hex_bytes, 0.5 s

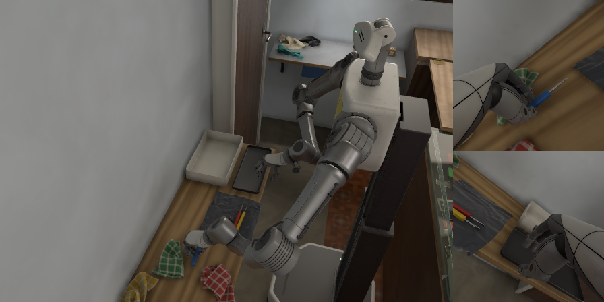R 191 1289 1295, -17 99 5, -94 -17 28, 34, tips 15 26 134, 25 76 135, 7 76 135, -11 76 131. L -101 1333 928, -2 100 1, 94 2 -33, 9, tips 16 -38 134, 25 -64 136, 6 -63 135, -11 -60 132. Base. Camera 1371, 1 66 75, 100 -1 0

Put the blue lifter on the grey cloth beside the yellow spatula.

800800800800800800AC2800800800800800800800800800800800800A279707069797E3801FFF7FF802803800800800800800800800800800800800800
